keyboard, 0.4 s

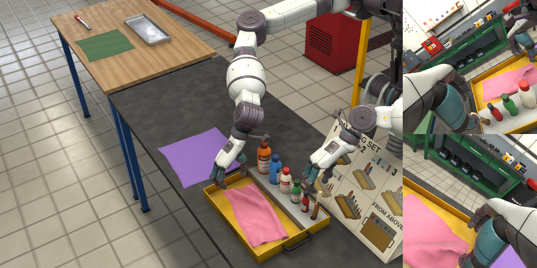R 4 1189 1202, 10 99 4, -87 10 -49, 66, tips 21 15 153, 30 101 155, 6 101 155. L 279 1094 1063, -11 99 -6, 83 13 54, 42, tips 22 -27 153, 30 -89 155, 5 -90 154. Base. Camera 1288, -6 63 78, 100 9 0

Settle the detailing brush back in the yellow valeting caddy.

L> d9 f4 k1 j1 z2
